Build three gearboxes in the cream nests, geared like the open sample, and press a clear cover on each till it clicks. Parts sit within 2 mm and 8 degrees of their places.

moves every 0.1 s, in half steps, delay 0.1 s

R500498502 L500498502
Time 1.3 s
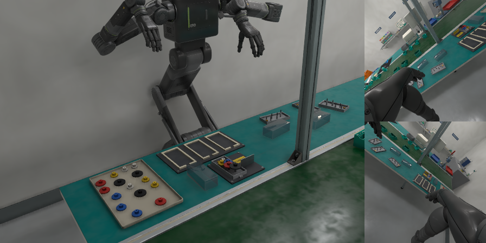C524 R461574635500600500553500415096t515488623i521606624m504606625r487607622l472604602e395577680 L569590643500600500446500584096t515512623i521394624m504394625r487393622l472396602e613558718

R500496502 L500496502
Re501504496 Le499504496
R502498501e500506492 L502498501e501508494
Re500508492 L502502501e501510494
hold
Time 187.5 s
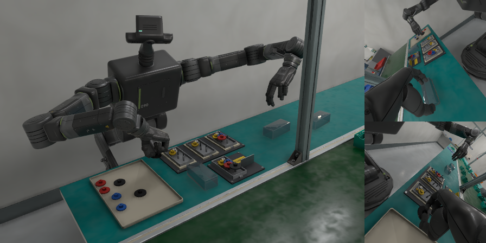C524 R472641505500600500579500562000t518535606i519556608m507543564r491540558l479540552e378607499 L588623574499600500573501568059t515490625i524416625m506416625r490460566l479461560e580597655

R592496547m500502499r499501499l500501499e587492477
R594498549e592496481
R592498549e594496487
R592498549r500502499e595494493
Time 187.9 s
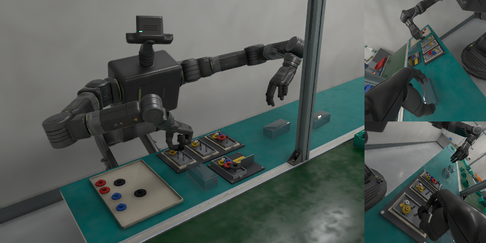C524 R491640516499600500579500562000t518535606i519556608m507545563r490541557l478541551e396605494 L588623574499600500573501568059t515490625i524416625m506416625r490460566l479461560e580597656

R592498547e597492499
R592498547e596492505
R592498549e599494511
R592498547e599494517
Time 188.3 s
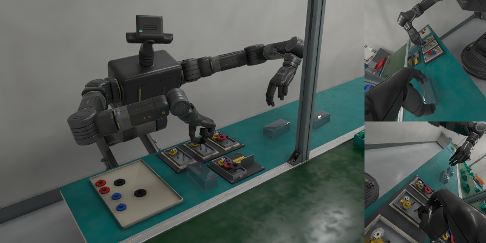C524 R511640526499600500579500562001t518535606i519556608m507545563r490543556l478541551e416603494 L588623574499600500573501568059t515490625i524416625m506416625r490460566l479461560e580597656

R590498546e594494522
R587496544e592494529
R571498538e575498527
R546500528e550500521
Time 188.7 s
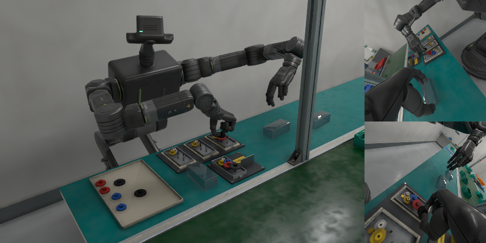C524 R530640536499600500579500562000t518535606i519556608m507545563r490543556l478541551e436602499 L588623574499600500573501568059t515490625i524416625m506416625r490460566l479461560e580597656

R522502513e525502510
R507500502
hold
R496498501500498498500
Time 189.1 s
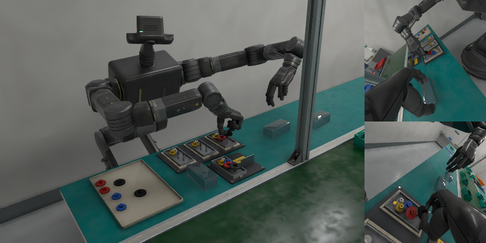C524 R535641538500600500579500562000t518535606i519556608m507545563r490543556l478541551e443601502 L588623574499600500573501568059t515490625i524416625m506416625r490460566l479461560e580597655

hold
hold
R498498500
R498500500
hold
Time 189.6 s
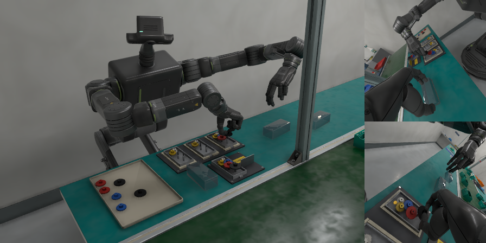C524 R535641538500600500578500562000t518535606i519556608m507545563r490543556l478541551e443602501 L588623574499600500573501568059t515490625i524416625m506416625r490460566l479461560e580597655

R498500500
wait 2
R496498501
hold
R498502500t501504499i501495497
R498508500
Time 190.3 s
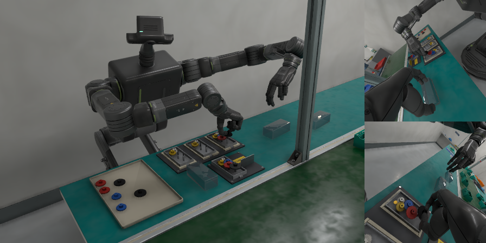C524 R535642538500600500578500562000t518535606i519556608m507545563r490543556l478541551e443602501 L588623574499600500573501568059t515490625i524416625m506416625r490460566l479461560e580597655

R496516501500500502500
R496518501
R496514501t500502499i500497499
Rt500500499i500500501
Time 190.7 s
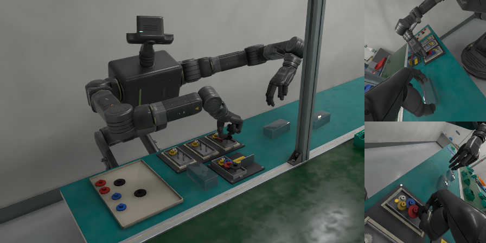C524 R535645538499600500578500562001t518535606i519556607m507545563r490543556l478541551e443604501 L588623574499600500573501568059t515490625i524416625m506416625r490460566l479461560e580597655

Rt500499500i500501500
R498496500t500498500i500502500
Rt500497500i500502499
Rt500497501i500503500
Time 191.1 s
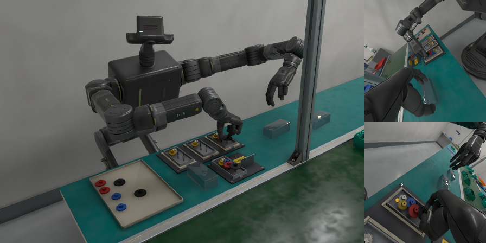C524 R535646538499600500578500562003t518533606i519558608m507545563r490543556l478541551e443604501 L588623574499600500573501568059t515490625i524416625m506416625r490460566l479461560e580597655

Rt500498500i500504500m500499502r500499501l500499501
Rm500499505r500499502l501497503
Ri499503500m500500506r500498506l500498505
R496496501m500500506r500499504
